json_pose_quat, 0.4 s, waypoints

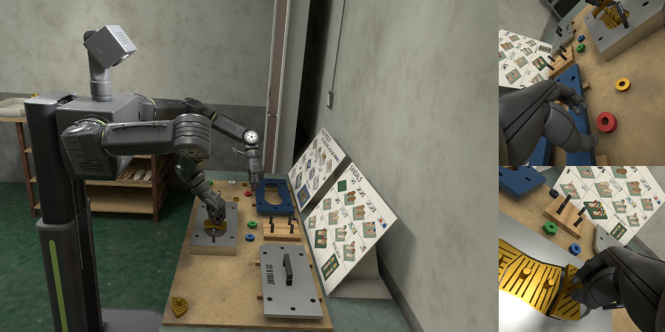R 425 -56 81, -2 0 -100, 97 -24 -2, 4, tips 13 30 104, 20 47 106, 5 47 105, -8 35 48, -18 35 43. L 563 299 63, 0 0 -100, -26 97 0, 38, tips 12 -14 104, 20 -65 105, 5 -65 105, -8 -34 55, -18 -33 50. Base. Camera 482 -1164 714, 4 93 -36, 100 -2 6
{"right": {"position": [0.425, -0.056, 0.081], "rotation": [0.005, -0.787, -0.617, 0.010], "gripper": 0.004, "thumb": [0.013, 0.030, 0.104], "index": [0.020, 0.047, 0.106], "middle": [0.005, 0.047, 0.105], "ring": [-0.008, 0.035, 0.048], "little": [-0.018, 0.035, 0.043]}, "left": {"position": [0.563, 0.299, 0.063], "rotation": [0.001, -0.131, 0.991, 0.000], "gripper": 0.038, "thumb": [0.012, -0.014, 0.104], "index": [0.020, -0.065, 0.105], "middle": [0.005, -0.065, 0.105], "ring": [-0.008, -0.034, 0.055], "little": [-0.018, -0.033, 0.050]}, "base": [0.000, 0.000, 0.000]}

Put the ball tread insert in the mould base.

{"right": {"position": [0.425, -0.057, 0.066], "rotation": [-0.013, -0.779, -0.627, 0.002], "gripper": 0.000, "thumb": [0.014, 0.040, 0.101], "index": [0.019, 0.041, 0.103], "middle": [0.005, 0.043, 0.103], "ring": [-0.008, 0.035, 0.047]}, "left": {"index": [0.020, -0.064, 0.105]}}
